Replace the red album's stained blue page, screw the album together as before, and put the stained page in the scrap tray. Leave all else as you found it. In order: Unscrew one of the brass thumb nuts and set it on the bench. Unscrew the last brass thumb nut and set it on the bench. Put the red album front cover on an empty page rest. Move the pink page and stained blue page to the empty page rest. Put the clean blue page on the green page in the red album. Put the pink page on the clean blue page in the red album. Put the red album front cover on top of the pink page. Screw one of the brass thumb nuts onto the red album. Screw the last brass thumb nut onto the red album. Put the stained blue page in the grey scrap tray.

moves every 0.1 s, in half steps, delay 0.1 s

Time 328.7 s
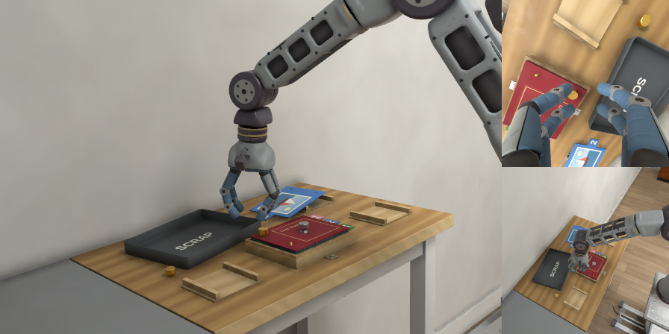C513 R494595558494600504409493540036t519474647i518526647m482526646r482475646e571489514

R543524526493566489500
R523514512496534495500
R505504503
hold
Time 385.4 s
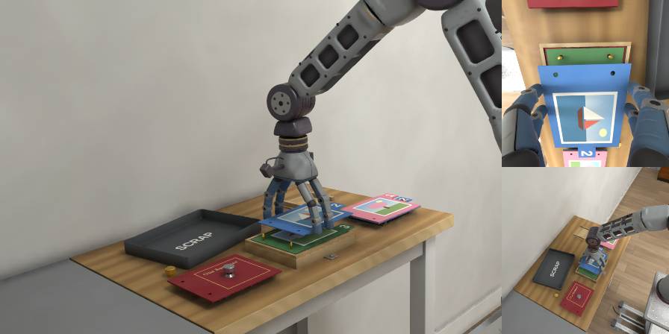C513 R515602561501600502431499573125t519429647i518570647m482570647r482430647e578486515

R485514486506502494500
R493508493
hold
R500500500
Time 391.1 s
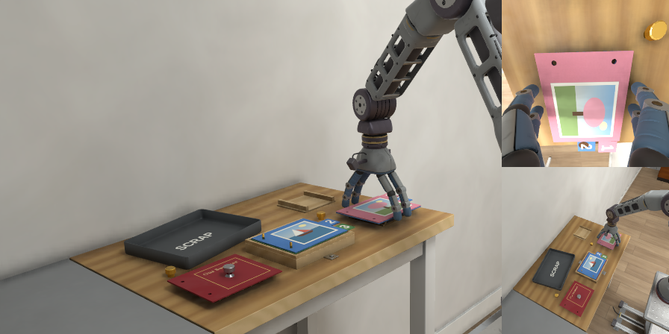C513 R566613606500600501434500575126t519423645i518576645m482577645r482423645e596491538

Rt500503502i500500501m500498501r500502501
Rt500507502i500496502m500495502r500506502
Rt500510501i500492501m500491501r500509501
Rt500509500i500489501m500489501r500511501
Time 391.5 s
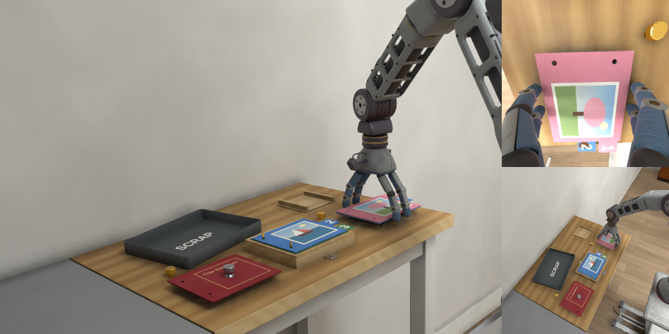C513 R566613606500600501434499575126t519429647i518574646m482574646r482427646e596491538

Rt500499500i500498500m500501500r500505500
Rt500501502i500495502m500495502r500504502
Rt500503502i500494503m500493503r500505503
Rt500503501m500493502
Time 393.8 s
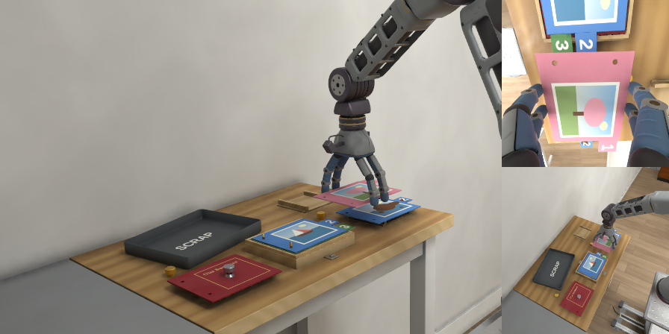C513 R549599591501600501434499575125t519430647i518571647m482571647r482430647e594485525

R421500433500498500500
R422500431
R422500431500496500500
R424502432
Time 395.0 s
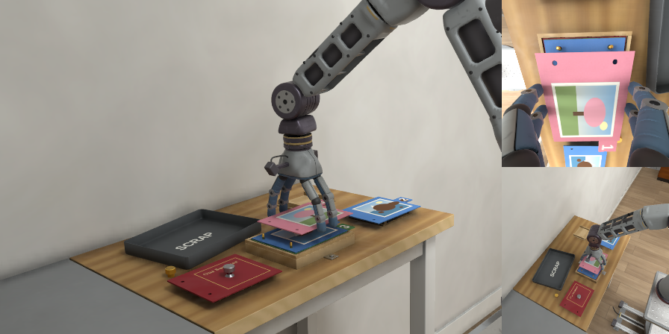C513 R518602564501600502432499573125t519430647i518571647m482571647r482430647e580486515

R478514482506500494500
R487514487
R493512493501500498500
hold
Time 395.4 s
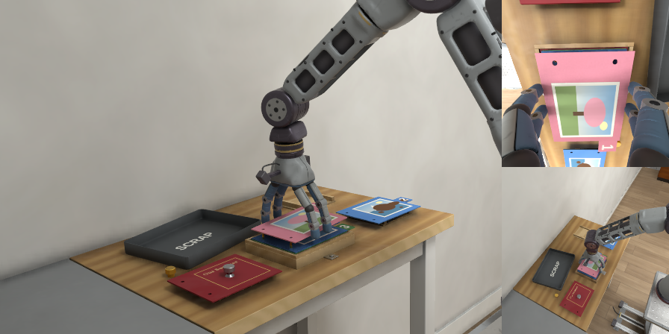C513 R514605561504600505432499573125t519430647i518571647m482571647r482430647e577487514

hold
hold
hold
R499504502
R499510502
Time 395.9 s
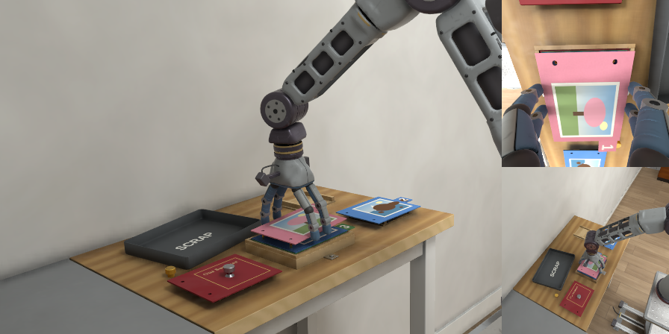C513 R514605561504600505431499573125t519430647i518571647m482571647r482430647e576487514

R500514500
R501514498
R500514500
hold
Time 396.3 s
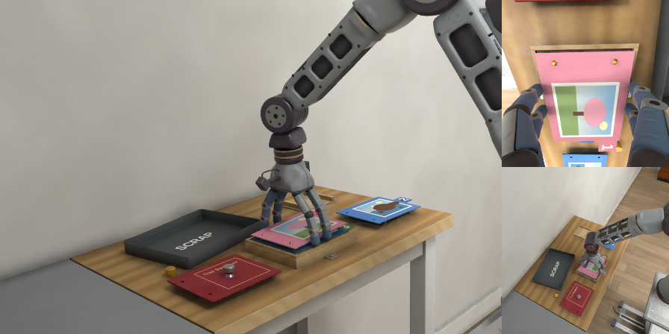C513 R514608561504600505431499573125t519430647i518571647m482571647r482430647e575488515

R500504500
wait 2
Ri500497501m500496501r500504501
Rt500501500i500499500m500499500r500501500
Rt500499500i500501500m500501500r500499500
hold
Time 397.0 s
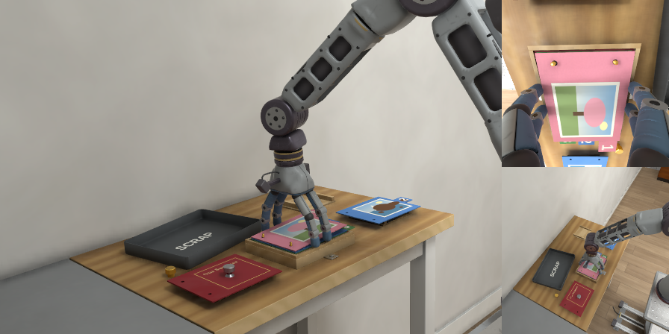C513 R514608561504600505431499573126t519430647i518572647m482571647r482430647e574488516

Rt500499500i500501500m500501500r500499500
Rt500499500i500501500m500501500r500499500
Rt500496499i500503499m500503499r500497500
Rt500494499i500504498m500504499r500496499
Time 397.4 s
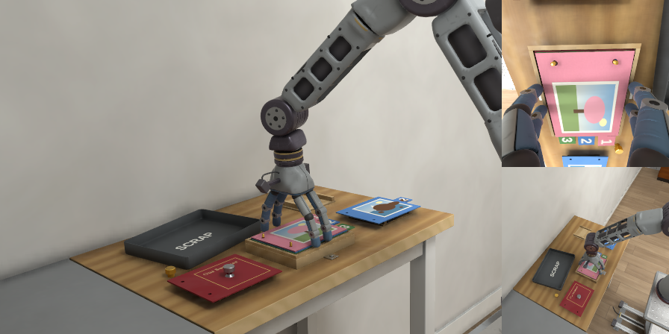C513 R514608561504600505431499573126t519428647i518574647m482573646r482428646e574488516

Rt500496499m500503499
Ri500501499r500498499
Rr500498499
hold
R500496500t500504501m500497501r500501501
R496472495t500508501i500497501m500494501r500505501
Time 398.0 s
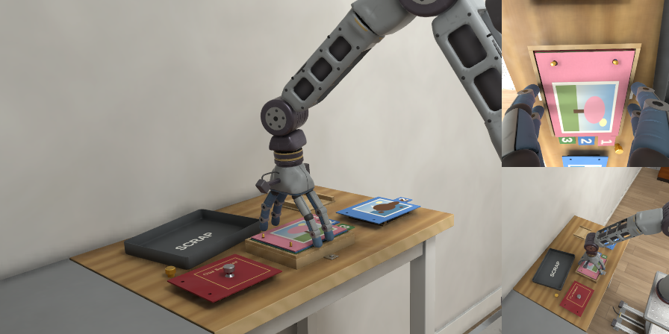C513 R514608561504600505431499573126t519423646i518576645m482576645r482423645e574488516

R489444487t500510501i500494502m500491501r500509501
R473434467502500508500t500510500i500491501m500490500r500511500
R457442448504500517500t500509500i500489501m500490500r500510500
R446458432506500525500t500507500i500489500m500490500r500510500
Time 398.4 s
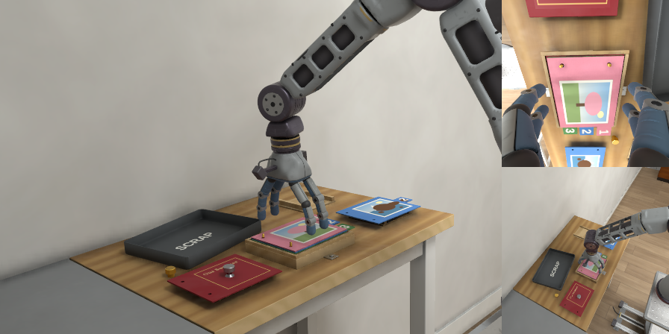C513 R510598556500600506432496573116t519436647i518568647m482565647r482435646e579485509

R443476425505500526500t500505500i500490500m500490500r500510500
R439490423501500517500t500504500i500490500m500489500r500511500
R435500423495500504500t500505500i500489500m500489500r500511500
R430512422490500489500t500506500i500489500m500489500r500511500
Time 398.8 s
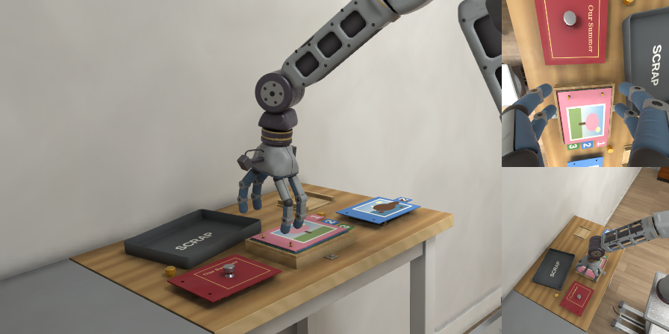C513 R500593543487599509433485573098t519443647i518556647m482554647r482446646e582482503

R434522424488500481500t500507500i500489500m500489500r500511500
R442538434491500480500t500508500i500489500m500488500r500511500
R454546448492500486500t500508500i500488500m500488500r500512500
R471534471t500509500i500488500m500488500r500512500
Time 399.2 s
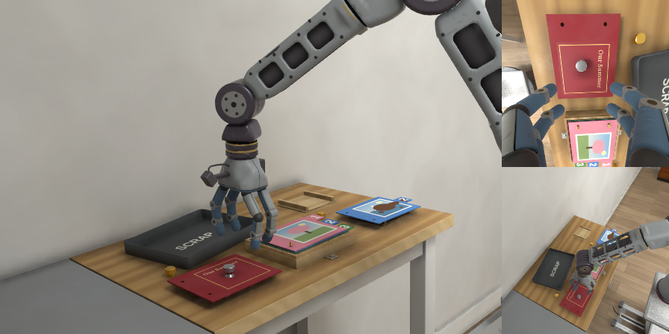C513 R487598528497600503432496573076t519452647i518543647m482540647r482459646e568489502

R490512489t500509500i500489500m500495500r500505500
Rt500509500i500495500m500495500r500505500
Rt500509500i500496500
Rt500505500r500503500
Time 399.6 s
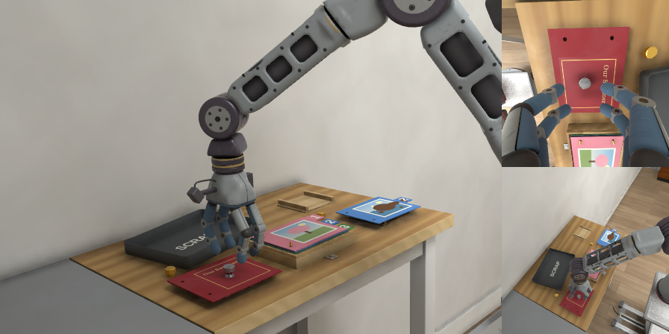C513 R483602524500600501432499573050t519464647i518530647m482529647r482470646e562492502

R500500500t500506500m500499500
Rt500504499i500495499m500495499r500505499
Rt500508498i500488497m500489497r500512497
Rt500502500i500498500m500499500r500501500
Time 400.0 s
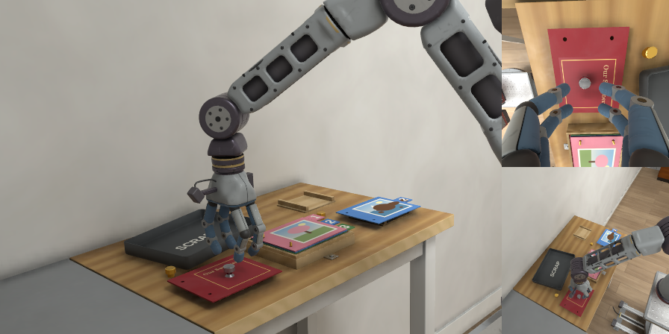C513 R483602524500600501432499573041t519471647i518528647m482527647r482472646e562492502

Rt500499500i500504501m500505501r500496501
hold
hold
hold
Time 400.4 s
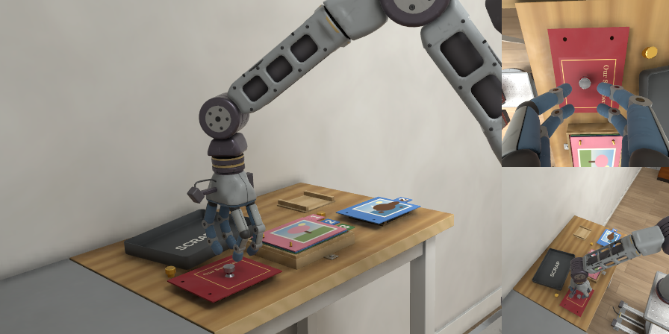C513 R483602524500600501432499573038t519472646i518526646m482527646r482473646e562492502

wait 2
R502518501
R502534501
R502538501
R500528500
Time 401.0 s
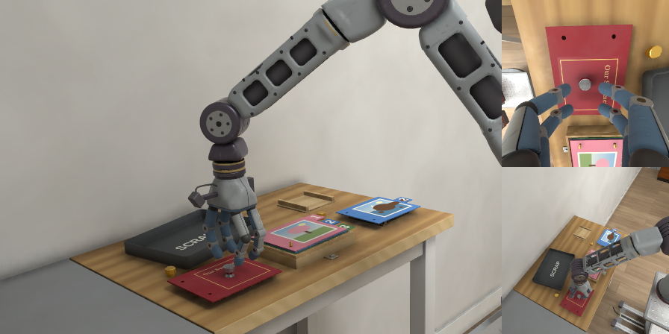C513 R483605524500600501432500573040t519472646i518528647m482528647r482472646e561492502

R500516500
R500506500
hold
Ri500498500m500498500r500501500
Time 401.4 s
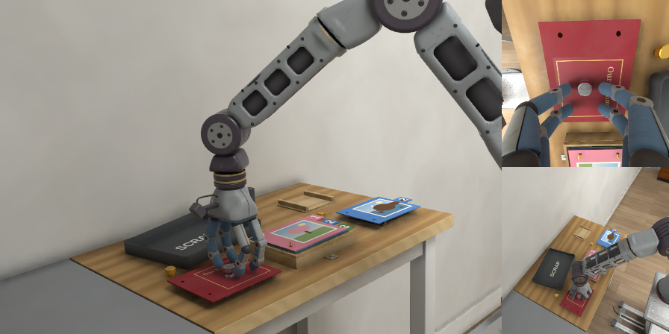C513 R483609524500600501432499573040t519472646i518528647m482528647r482473646e560494502

Rt500504500i500495500m500495500r500505500
Rt500508500i500492500m500492500r500508500
Rt500510500i500490500m500490500r500510500
Rt500510500i500490500m500489500r500510500
Rt500504500i500495500m500495500r500504500
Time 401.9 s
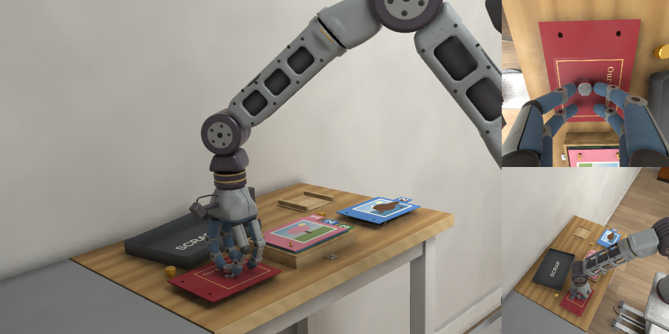C513 R483609524500600501432499573022t519481646i518519647m482519647r482481646e560494502

Rt500499500i500499500m500496500r500504500
Rt500510496i500484493m500486494r500514494
Rt500521490i500470484m500472485r500528485
Rt500527486i500463477m500467479r500532479
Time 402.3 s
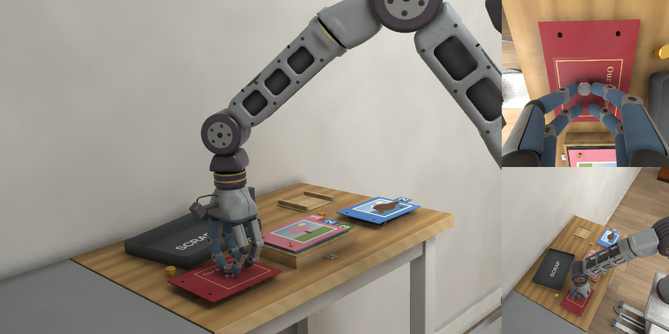C513 R483609524500600501432499573016t519483646i518515646m482507644r482493643e560494502

Rt500525487i500465479m500476484r500524485
Rt500525488i500465480m500476485
Rt500524488r500523486
Rm500477486
Ri500466481r500523487
R502494501r500522487
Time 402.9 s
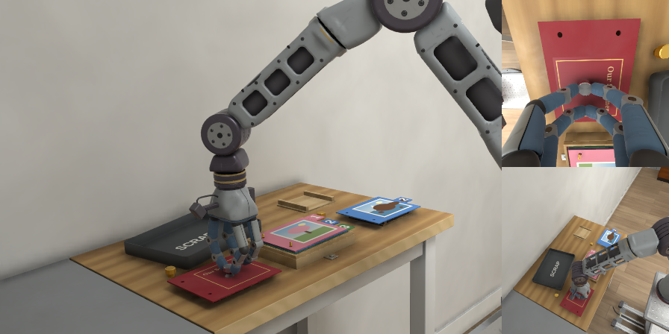C513 R484609524500600501432499573015t519485645i518515646m482505642r482495642e560494502

R506472506t500523489m500478487
R516448517r500522487
R532432536
R551436555
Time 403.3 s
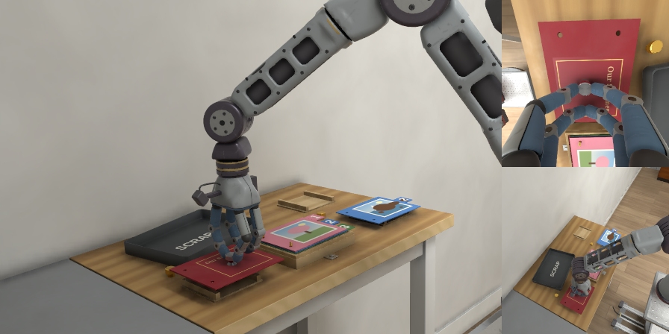C513 R486602526500600501432499573015t519485645i518515646m482505642r482495642e563492502

R567458571i500467482r500521488
R573484580
R578498583
R578500583
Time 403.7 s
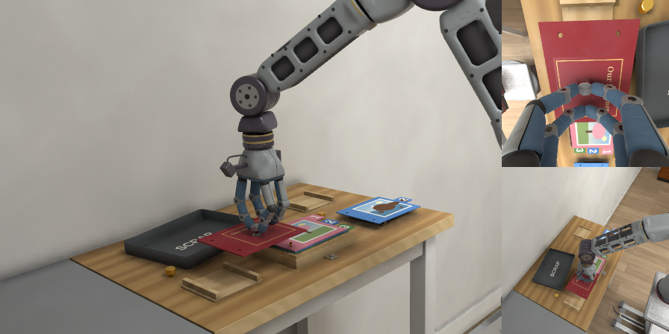C513 R499595541500600500432500573015t519485645i518515646m482505642r482495642e574486506

R580498584
R578502583t500522490i500467483m500479488
R574510578500498500500
R563522569
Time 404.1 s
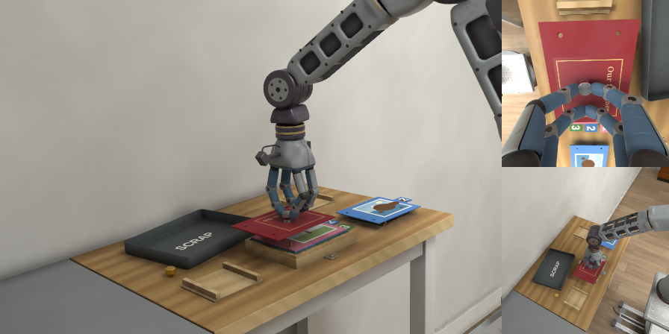C513 R516595558500600500432499573015t519485646i518515646m482505642r482495642e582484510

R539518543i500468483m500480488r500520489
R516508517t500521490i500469484m500480489
Ri500470484m500481489r500519490
Rr500518490
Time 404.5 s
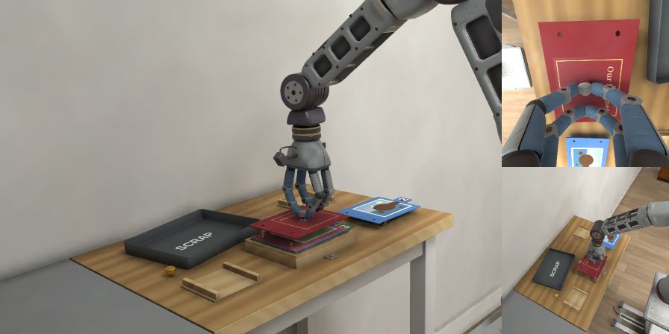C513 R523598566500600500431500573015t519484646i518515646m482505643r482495642e584484514

R498502499t500520491i500471485m500482490
R498512499
R498522499501502498500
R498518499t500519491r500517491
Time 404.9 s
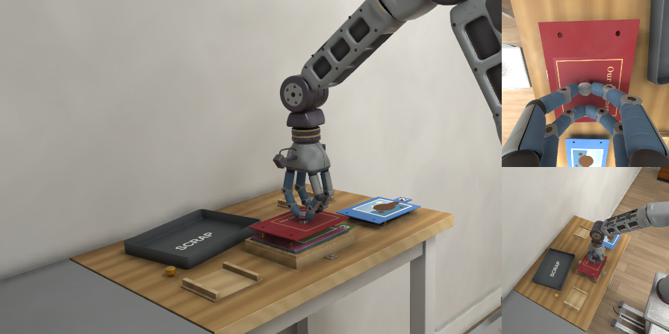C513 R522600566500600500431500573015t519484646i518515646m482505643r482495642e584484515

Rm500483490
R500500500i500472486
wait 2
R500502500
R500504500
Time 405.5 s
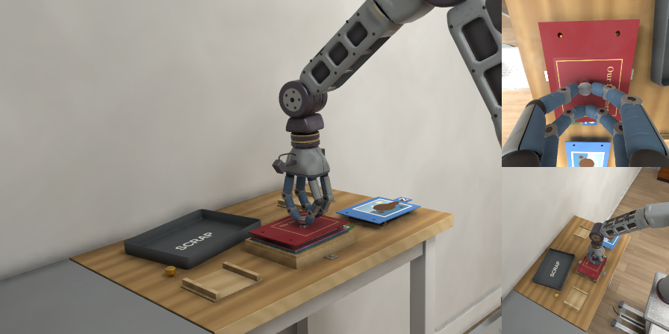C513 R522601565501600501432500573015t519484646i518515646m482505643r482495642e582485515

R500508500
R502510501
R502512501
R500512500
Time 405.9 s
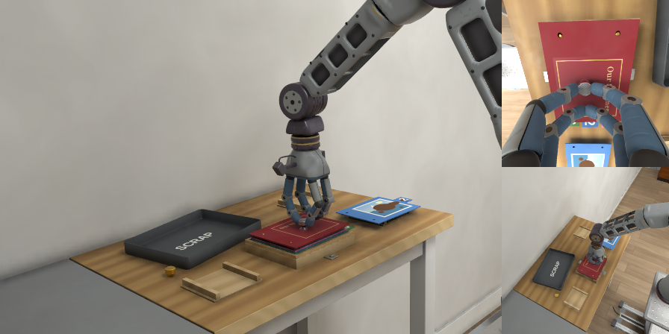C513 R522603566501600501432500573015t519484646i518515646m482505643r482495642e582485516

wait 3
Rt500515494i500478490m500487493r500513493
Rt500505498i500492497m500495498r500505498
Rt500499500i500500501m500501500r500499500
Ri500501500
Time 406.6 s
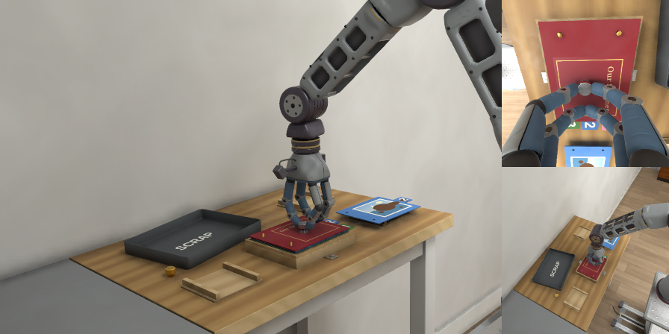C513 R522604566500600501432500573017t519483646i518516647m482506643r482494643e581486516

hold
Rt500499500i500500499m500500499r500499500
Rt500497500i500502500m500502500r500498500
Rt500493500i500507500m500510502r500490502
Rt500490500i500511500m500517503r500484503
Ri500509500m500516503r500484503
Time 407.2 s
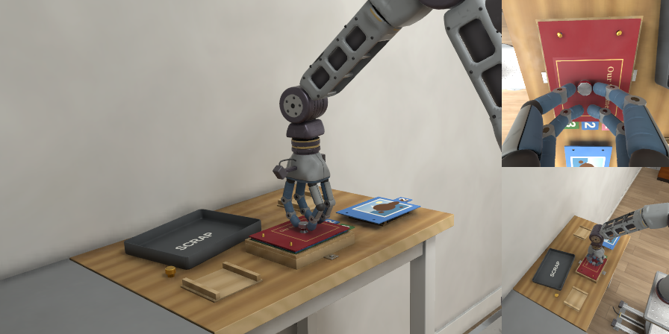C513 R522605566500600501432500573029t519477646i518521647m482513644r482487644e581486516

Rt500497500i500505500m500511502r500489502
Rm500506501r500494501
R501496503i500498500m500502500r500499500
R503470511501496503500t500501500m500497500r500503500
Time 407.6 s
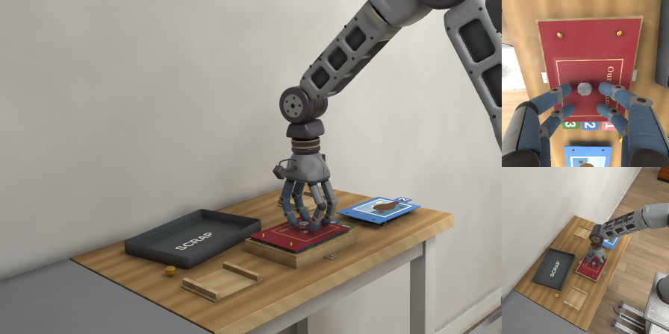C513 R522604566500600501432500573040t519472646i518528647m482526646r482474647e581486516

R504442524502486504500t500505499i500491498m500490498r500510498
R508442547510456506500t500502500i500499500m500500501r500499500
R512464568516426508500m500503501
R514482577521410508500m500505501r500495501
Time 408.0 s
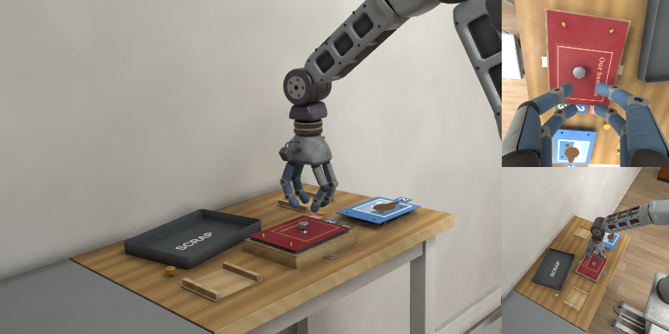C513 R523595573497600505419494558033t519475646i518523646m482522646r482477646e585484515

R513488574520406505500
R513494571517404499500i500501500
R512500573511404490500
R509506569502404485500
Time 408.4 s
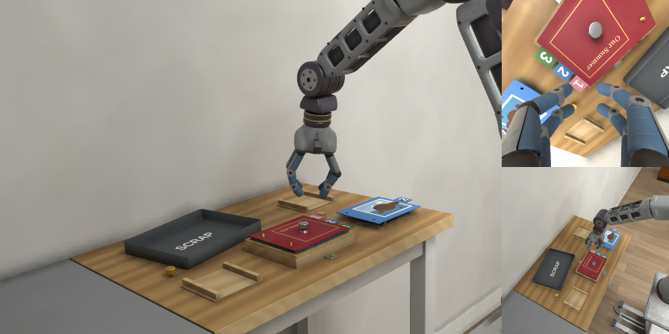C513 R526593588489599512401490494036t519474646i518525647m482526647r482474647e589484518

R509512566495406481500
R509526566491410480500
R509542569490420482500
R510562565492446490500
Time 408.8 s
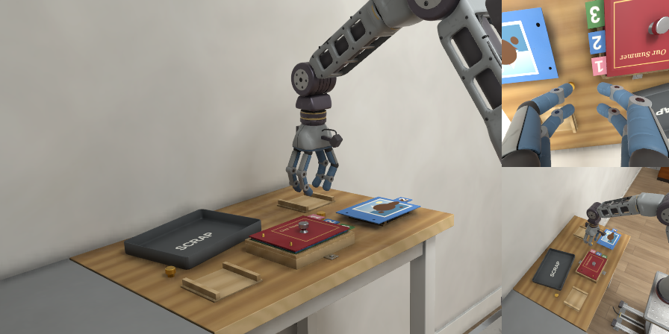C513 R528597602497600503424500435036t519474646i518526647m482526647r482474647e583491530

R507568554496474495500
R505548531
hold
R500500500
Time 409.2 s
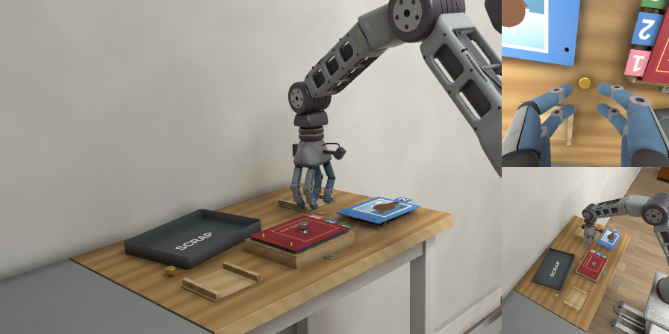C513 R530608611500600500437500423036t519474646i518526647m482526647r482474647e578500542

hold
R500504500
R500518500
R500534500
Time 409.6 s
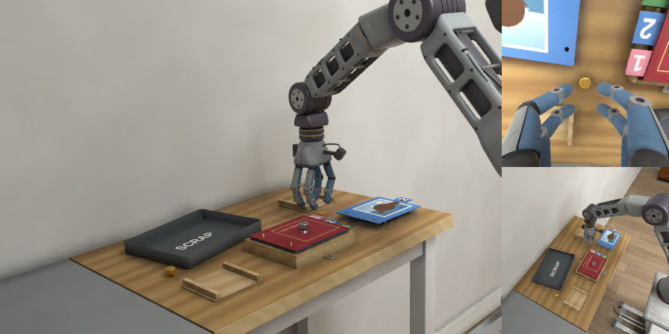C513 R530608611500600501436501423036t519474646i518526647m482526647r482474647e578500542

R500536500
R500528500
R500514500
hold
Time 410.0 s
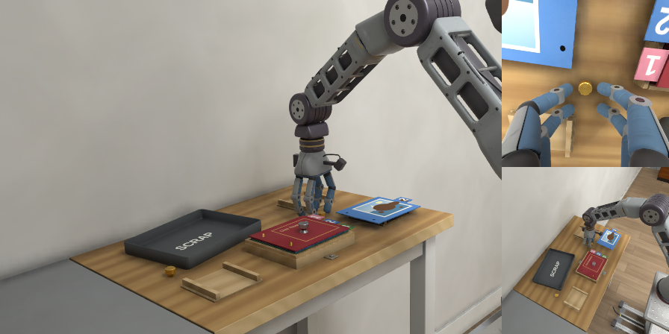C513 R530615611500600500436501423036t519474646i518526647m482526647r482474647e577502544

R500500500
Rt500503500i500497500m500496500r500503500
Rt500506500i500493500m500492500r500507500
Rt500509500i500490500m500490500r500510500
Rt500510500i500490500m500494500r500510500
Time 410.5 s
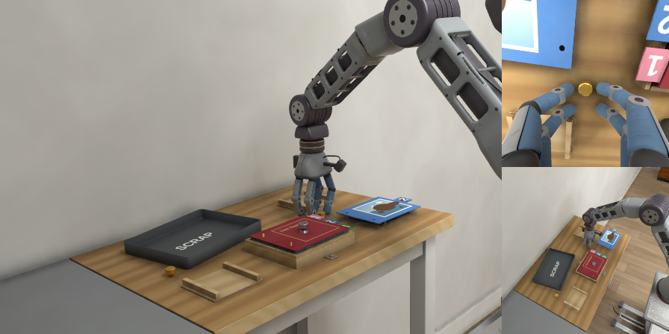C513 R530615611500600501436501423030t519477646i518523647m482523647r482477647e576502545

Rt500504501i500495500m500494500r500505500
Rt500500499i500498499m500498499r500501499
Rt500510495i500483492m500484493r500514493
Rt500520490i500471485m500473485r500527486
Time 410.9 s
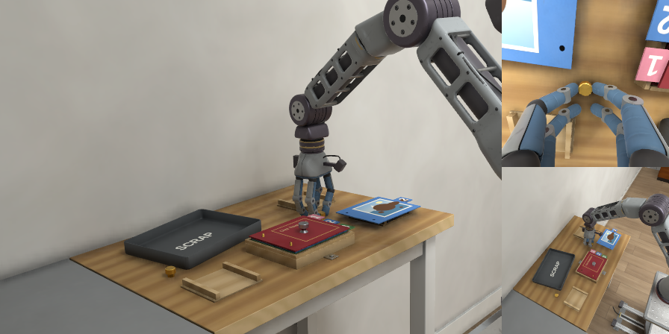C513 R530615611500600500436501423019t519483647i518517647m482515647r482485646e577502545

Rt500525488i500466481m500470482r500530483
Rt500525487i500466480
Rt500524488i500466481m500477486r500522487
Rt500523488i500467482m500478487
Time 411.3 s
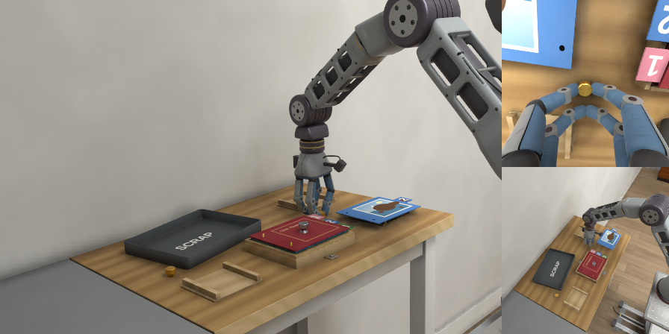C513 R530615611500600501436501423015t519485646i518515645m482505642r482495642e576502545

Rt500522489r500521488
R497484498i500468483m500479488
R494456491
R486430480
R479416466500498500500
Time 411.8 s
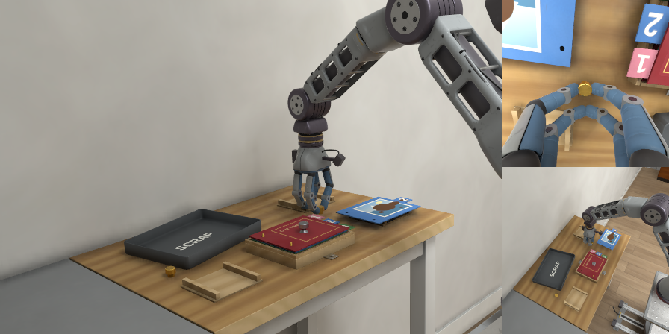C513 R529609610500600501436501423015t519485646i518515646m482505642r482495642e577501543

R468424450500486500500i500469483r500520488
R456440433500466500500
R449466422500446500500
R446484415498430499500
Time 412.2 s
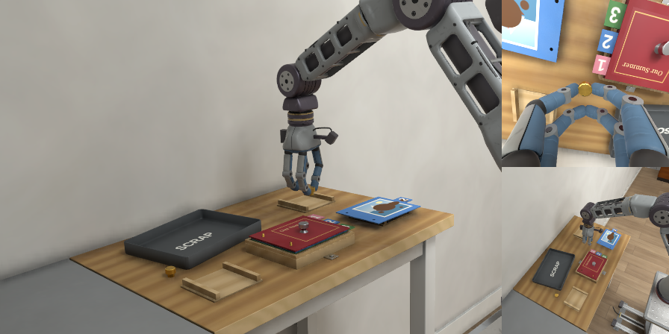C513 R521595599500600501449501414015t519485646i518515646m482505642r482495642e578494534

R446496413498420499500
R444500412500418500500
R444500412499418502500
R444500412497418501500
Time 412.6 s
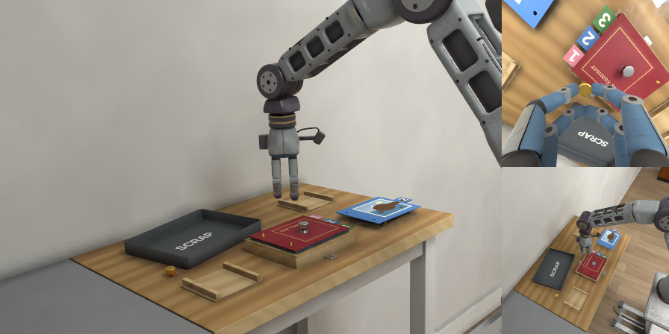C513 R510594581500600501502501400015t519485646i518515646m482505642r482495642e575491525

R444500412498418499500
R442500411500418500500
R445510417499426502500
R452526426499440502500
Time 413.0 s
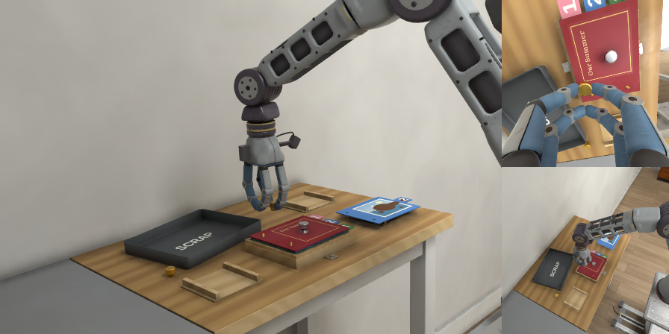C513 R498594562500600501557501418015t519485646i518515646m482505642r482495642e571491517

R465530446498462499500
R484516472500484500500
hold
R502500501499500502500
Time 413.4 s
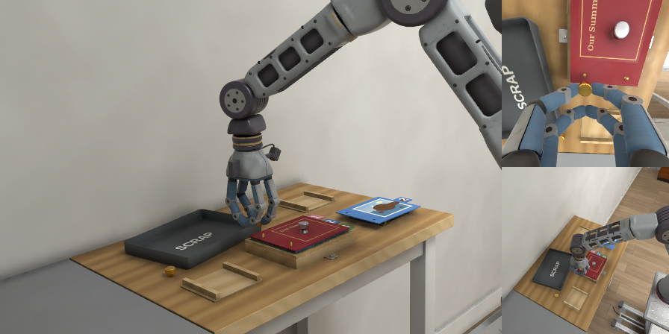C513 R493598553500600501574501433015t519485646i518515646m482505642r482495642e567492513

R499500502
hold
R501506503
R506518509
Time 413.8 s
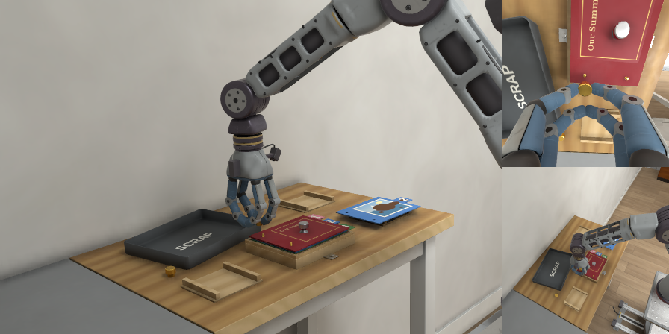C513 R492598553500600500574501433015t519485646i518515646m482505642r482495642e567492513

R507526511
R508526510
R504522505
R503518502
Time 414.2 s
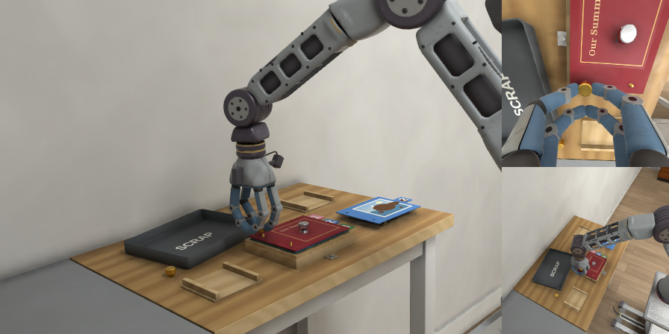C513 R494603555500600500574500433015t519485646i518515646m482505642r482495642e566493515

R500512500
hold
hold
R496502507500550500500
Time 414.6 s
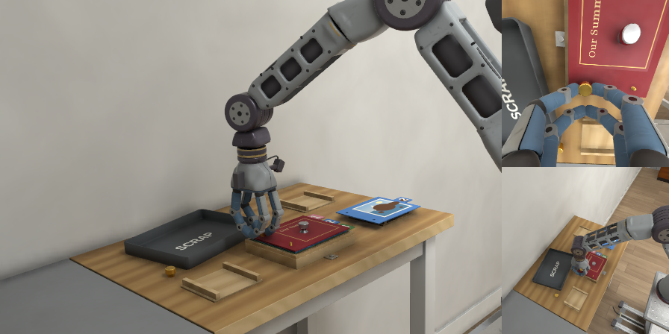C513 R494605555500600501574501433015t519485645i518515646m482505642r482495642e565493516

R492502514500600500500
R492502516500624500500
R496502518500626500500
R500502519500628500500
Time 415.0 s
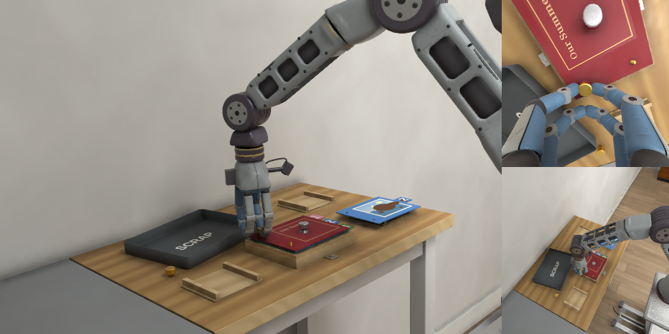C513 R493605558500600501518501402015t519485645i518515646m482505642r482495642e564494517

R505502519500628500500
R508500517500628500500
R512500515500628500500
R515502509500626500500
